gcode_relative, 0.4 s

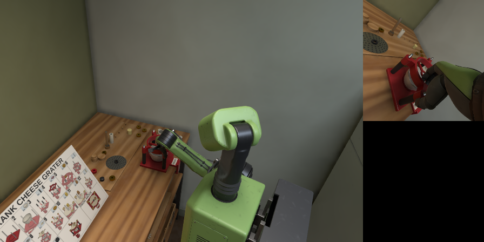R 464 -400 976, -9 -24 -97, 76 -65 9, 41, tips 16 18 125, 24 74 125, 7 74 125, -10 43 56. Base. Camera -33 474 1849, 36 -75 -56, -87 -48 9

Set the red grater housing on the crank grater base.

G91 G1 X0.0 Y0.0 Z0.0 A0.0 B0.0 C0.0 S54.3
M100 (thumb) 0.2 -9.4 0.2
M100 (index) 0.1 8.5 0.1
M100 (middle) 0.1 8.7 0.2
M100 (ring) 0.0 -1.1 3.5
